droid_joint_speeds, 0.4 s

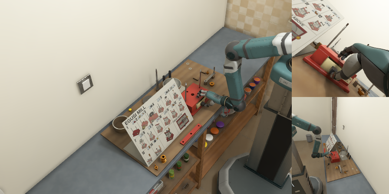R joints 87 109 90 -97 1, 99 -455 76, 4 -67 -74, 3 -74 67, 60, tips 15 9 124, 24 84 126, 6 84 125. Torso joints 965. Base. Camera 1180 177 1378, -49 -51 -71, -66 75 -8

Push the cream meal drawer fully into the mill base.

[0.01, -0.01, -0.07, 0.09, 0.00, 0.38, 0.000, 0.000, 0.000, 0.000, 0.000, 0.000, 0.000, 0.000, 0.000, 0.000, 0.000, 0.000, 0.000]
